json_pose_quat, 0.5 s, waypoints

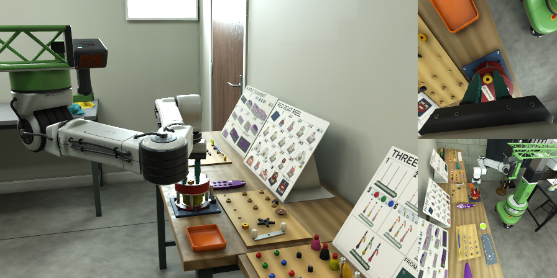R 719 17 113, 0 0 -100, -92 40 0, 28. Base. Camera 372 -1070 564, 34 90 -27, 94 -35 -1
{"arm": {"position": [0.719, 0.017, 0.113], "rotation": [0.001, -0.550, 0.835, 0.001], "gripper": 0.028}, "base": [0.000, 0.000, 0.000]}

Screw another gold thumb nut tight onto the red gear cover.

{"arm": {"position": [0.719, 0.017, 0.112], "rotation": [-0.001, -0.916, 0.400, 0.000]}}
